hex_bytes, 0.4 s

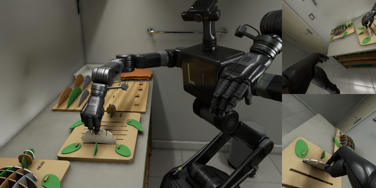R -181 481 796, -7 100 0, -22 -2 -98, 0, tips 15 36 125, 17 50 125, 6 44 68, -10 41 60, -21 40 55. L 232 253 541, 0 100 0, 90 0 43, 96, tips 15 12 123, 21 -106 124, 4 -106 125, -13 -107 122, -28 -104 102. Base. Camera 1362, 0 38 93, 100 1 0

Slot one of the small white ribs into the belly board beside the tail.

8177FF85681E87A7FEFFF800800800800800800800800800800800800800800800800800800800800800000800800800800800800800800800800800800800800800800800800
